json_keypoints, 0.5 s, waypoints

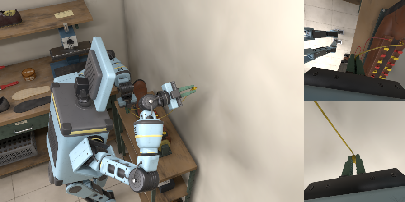R 499 -293 733, 100 4 -2, -2 79 61, 11. L 326 137 215, 0 0 -100, 100 -1 0, 2. Base. Camera -12 -1066 1617, 27 64 -73, 92 -38 0
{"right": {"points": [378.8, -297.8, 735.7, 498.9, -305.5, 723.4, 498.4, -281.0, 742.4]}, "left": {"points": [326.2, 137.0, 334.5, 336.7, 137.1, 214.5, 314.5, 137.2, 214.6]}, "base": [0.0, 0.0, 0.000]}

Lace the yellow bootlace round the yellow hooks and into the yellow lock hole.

{"right": {"points": [367.2, -283.3, 695.9, 485.4, -291.5, 674.5, 487.0, -275.5, 686.5]}, "left": {"points": [305.8, 150.4, 242.8, 315.0, 150.7, 122.7, 294.7, 150.8, 122.9]}, "base": [-0.1, 0.2, 0.000]}
